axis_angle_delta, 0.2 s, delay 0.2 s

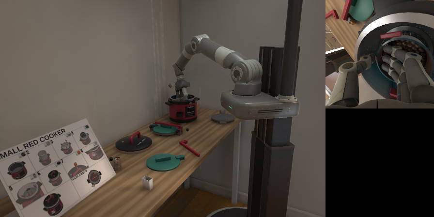R 280 -557 145, -7 43 -90, 13 -89 -44, 18, tips 0 -24 176, 30 18 177, 0 18 177, -30 18 177. Base. Camera 553 1142 607, -6 -96 -28, -100 8 -5

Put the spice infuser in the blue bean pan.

position: 0.5 -0.2 6.2; rotation: -0.32 0.19 -0.93 1.3; gripper: 1.8; thumb: 0.0 0.1 0.0; index: 0.0 0.1 0.1; middle: 0.0 0.1 0.1; ring: 0.0 0.1 0.0
base: 0.0 0.0 0.0
